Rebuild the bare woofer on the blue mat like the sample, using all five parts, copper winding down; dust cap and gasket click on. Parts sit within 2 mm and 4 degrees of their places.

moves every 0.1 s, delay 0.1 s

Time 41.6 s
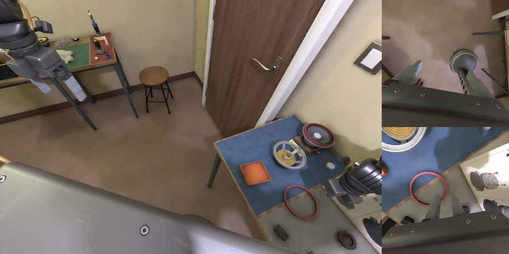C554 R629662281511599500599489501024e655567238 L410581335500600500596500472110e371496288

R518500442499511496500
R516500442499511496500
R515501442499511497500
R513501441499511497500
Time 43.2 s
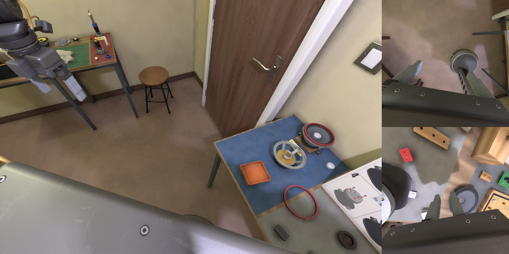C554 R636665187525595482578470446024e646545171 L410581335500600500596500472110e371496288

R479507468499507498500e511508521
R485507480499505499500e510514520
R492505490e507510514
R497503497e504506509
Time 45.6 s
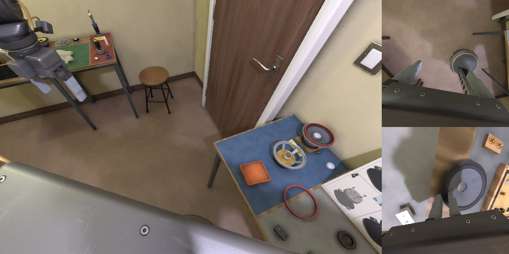C554 R631680170526594478570466438015e653560188 L410581335500600500596500472110e371496288

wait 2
R500491500500498500500
R500480503500496500500e499481492
R501468511500491500500e498469492 Le499499500
R501463523500485500500
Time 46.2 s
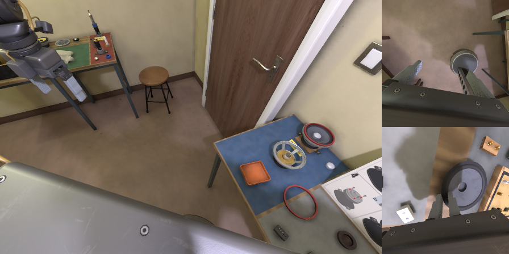C554 R631676170526594478572466440015e653557186 L410581335500600500596500472110e370496288

R503463535501481501500
R504468545501480501500
R506475550501480501500
R507479553501479501500
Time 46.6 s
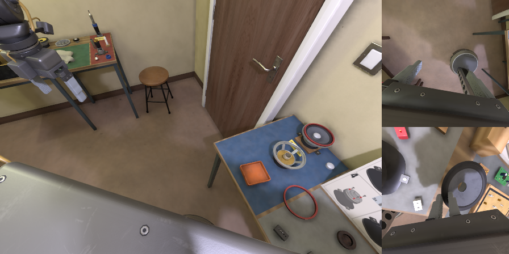C554 R632663182530594485584467457015e652542183 L410581335500600500596500472110e371496288

R508483554501479501500
R507485554500480501500
R507487555500480501500
R507489556500479500500
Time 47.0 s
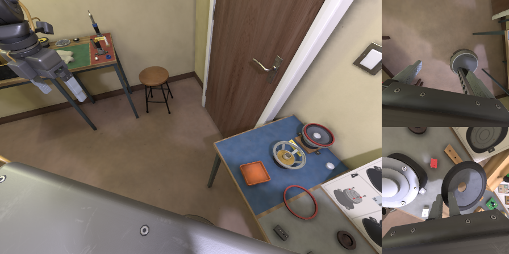C554 R635655204531595495593469483015e651537185 L410581335500600500596500472110e371496288

R507491556500479500500
R506492555500480500500
R505493555500480500500
R504494556500480500500
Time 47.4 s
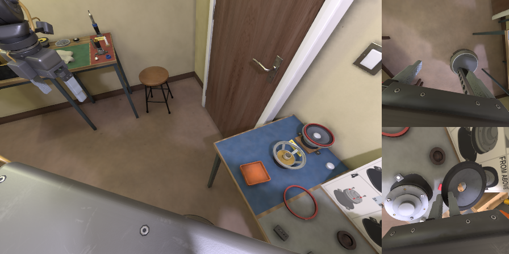C554 R637651226530595504595470510014e654544190 L410581335500600500596500472110e371496288

R502495556499479501500
R500496556499480501500
R499497557499480500500
R497499556500480500500
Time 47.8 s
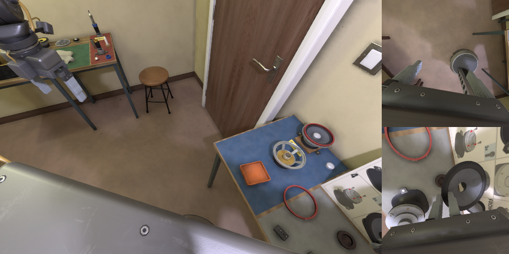C554 R638649248527596511589471536014e656558198 L410581335500600500596500472110e371496288

R494500554500480500500e501527535
R493500550500481500500e501516536
R491500547500482500500e500510536
R489501544500483501500e499507533
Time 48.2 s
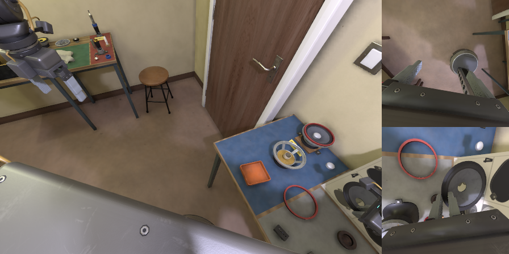C554 R637648269522596518576472559014e656569211 L410581334500600500596500472110e371496288

R487502543500484501500e498504535
R486503542500484500500e497502537
R481504544500483500500e495501541
R477506546499481501500e493499544
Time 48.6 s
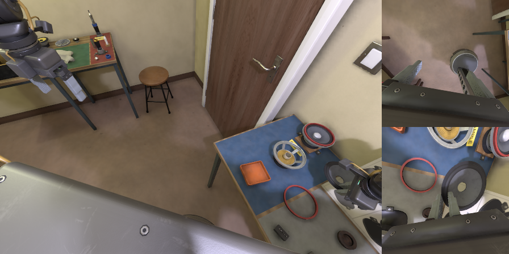C554 R632649287517596521561473575014e656572225 L410581335500600500596500472110e371496288

R471508547499480501500e491497547
R468509544499480500500e488501546
R466512538500481500500e486507540
R467514530500482500500
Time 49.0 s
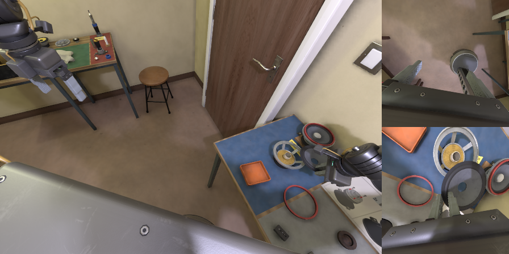C554 R622653305510597524539474588014e652571244 L410581335500600500596500472110e371496288

R473514521500486501500
R482513512500490501500
R491509505500495500500
R497504500500498500500
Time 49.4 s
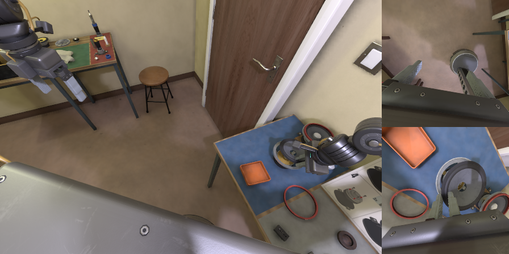C554 R611658315504597524521475595014e648576254 L410581334500600500596500472110e371496288

hold
R500500500
hold
hold
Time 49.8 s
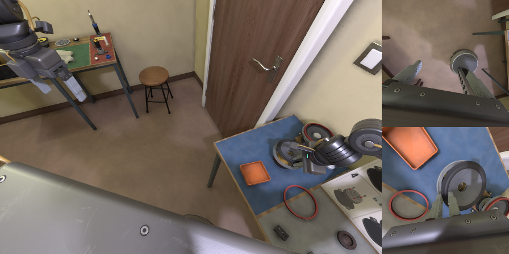C554 R610659315504597525519475595014e647577255 L410581335500600500596500472110e371496288

hold
hold
R500502499501500499500
R500504499502500499500
R500506499
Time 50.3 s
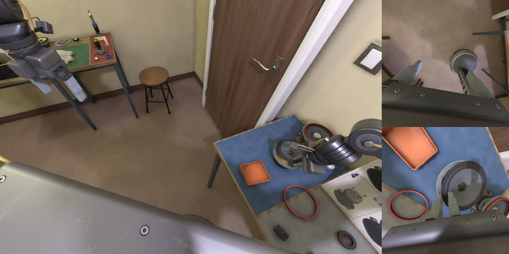C554 R610660315504597525519475595014e647577255 L410581335500600500596500472110e371496288

R500506499
R500507500
R500507500
R500506500
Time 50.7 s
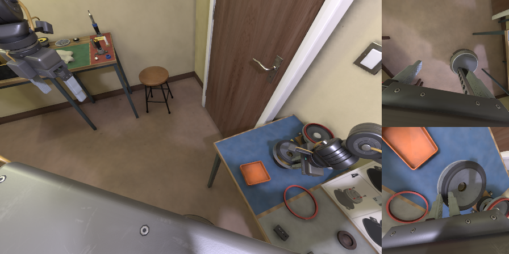C554 R610662315505596526519473595014e647578254 L410581335500600500596500472110e371496288

R500506500
R500506500
R500506500
R500505499
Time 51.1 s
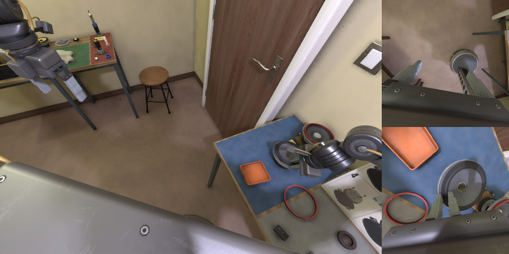C554 R610665315505596526519473595014e647580254 L410581335500600500596500472110e371496288

R500503500
R500499500
hold
hold
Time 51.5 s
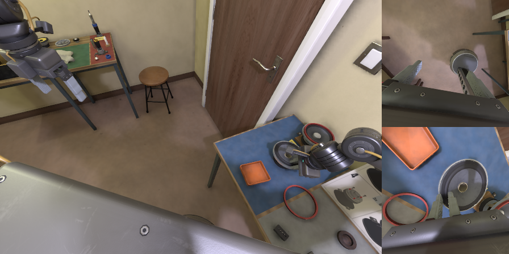C554 R610666315505596526519474595014e646581254 L410581335500600500596500472110e371496288

hold
hold
hold
R500500500500500500510
R500500500500500500508
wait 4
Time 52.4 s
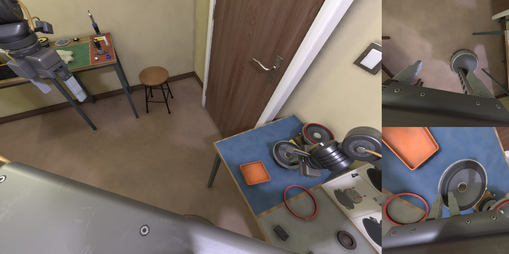C554 R610665315505596526519474595014e646580254 L410581335500600500596500472110e371496288

hold
hold
R500498499
R500494498
R500489497
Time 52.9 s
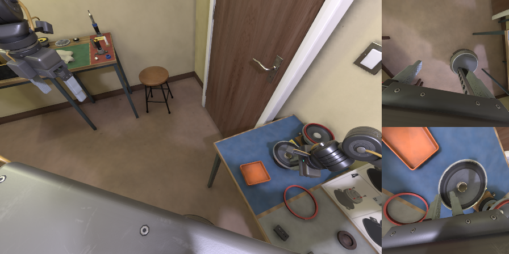C554 R610665315505596526519474595022e646580254 L410581335500600500596500472110e371496288

R499485496
R499485496
R500490498
R500496499
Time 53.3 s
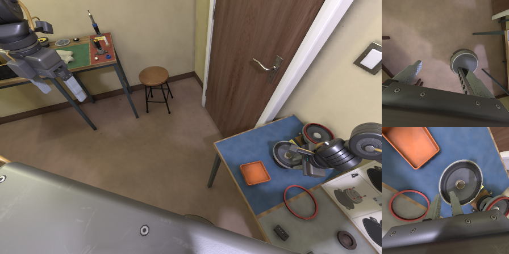C554 R610660313505596526519473595022e648578253 L410581335500600500596500472110e371496288

hold
hold
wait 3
R508495501499503500519
R518491502498506500500
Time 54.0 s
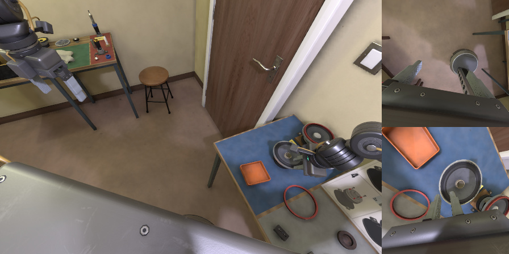C554 R610659313505596526519474595022e648577253 L410581335500600500596500472110e371496288

R533493505497511500500
R544500506495515500500
R551506507494518500500
R553509508494519501500
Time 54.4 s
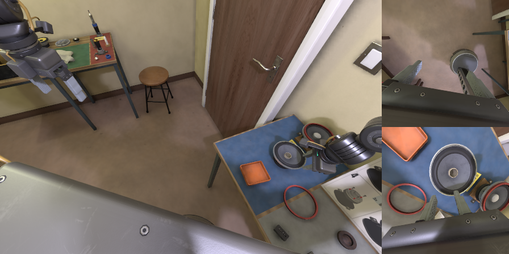C554 R621657315508597521531478592041e649574252 L410581335500600500596500472110e371496288

R554511508494519501500
R554512508495519501500
R553513508495519501500
R552514507495519501500
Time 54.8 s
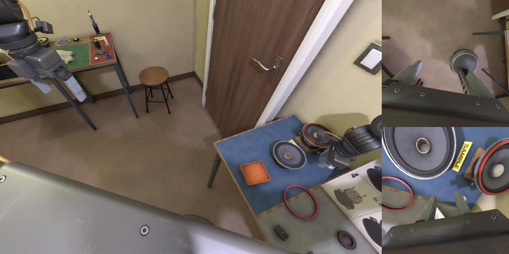C554 R642661318510599510555486583041e648574255 L410581335500600500596500472110e371496288

R546513507495517502500
R538512506496514501500
R529510505497510501500
R520509503498508500500
